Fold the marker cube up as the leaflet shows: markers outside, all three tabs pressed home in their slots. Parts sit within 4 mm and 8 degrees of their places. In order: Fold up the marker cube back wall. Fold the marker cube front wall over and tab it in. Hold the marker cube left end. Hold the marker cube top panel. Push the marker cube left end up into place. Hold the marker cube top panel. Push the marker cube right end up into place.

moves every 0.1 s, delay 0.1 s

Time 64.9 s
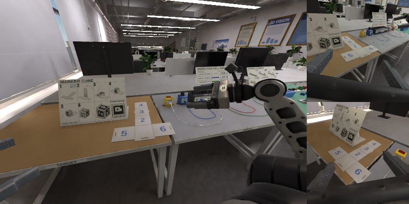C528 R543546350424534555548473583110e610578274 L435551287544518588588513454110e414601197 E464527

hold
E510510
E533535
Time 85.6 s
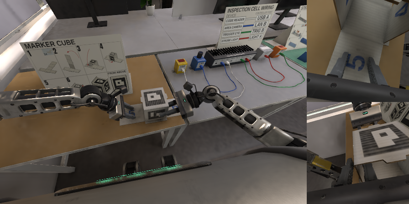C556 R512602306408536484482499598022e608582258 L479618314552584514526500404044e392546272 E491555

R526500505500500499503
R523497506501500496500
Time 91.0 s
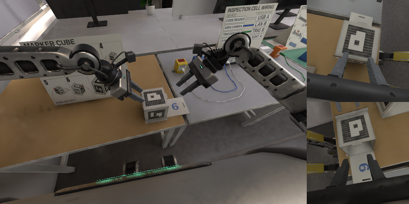C556 R535585323436576488482500598041e614563279 L494585316556582510517500402043e397528280 E491555

R538535506499500507500 L508509503500500502500
R532540505499500506500 L504514501
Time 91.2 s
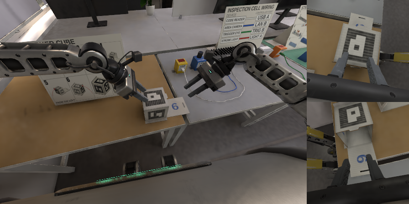C556 R546594325431571488482500598038e620562269 L497587317554584509517500402043e402527284 E491555

R523541503499500506500 L502513500
R514539502499500505500 L500511500500500499500
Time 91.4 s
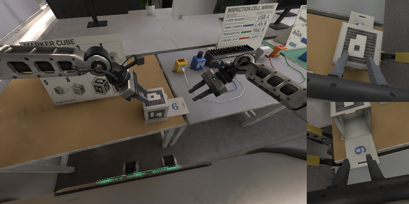C556 R551601326429569487482500598038e620562268 L497590317554584510517500402043e402528284 E491555

R506533501499500504500 L496505499501500496500
R501525500499500503497 L491504498501500493500
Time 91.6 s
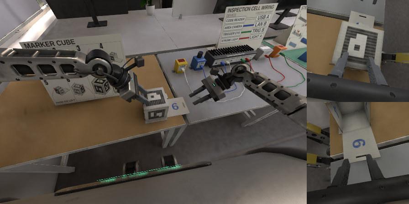C556 R553611326425565486482500598038e618567266 L497590317556582510517501402043e401530283 E491555

R499519500 L490504498501500491500
R497515500 L490504498501500492500
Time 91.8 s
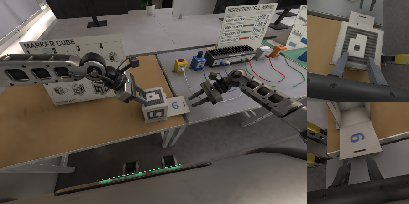C556 R553614326424564486482500598035e617568266 L495590317561579511517500402043e399531282 E491555

R490509499 L494504499500500496500
R485502497
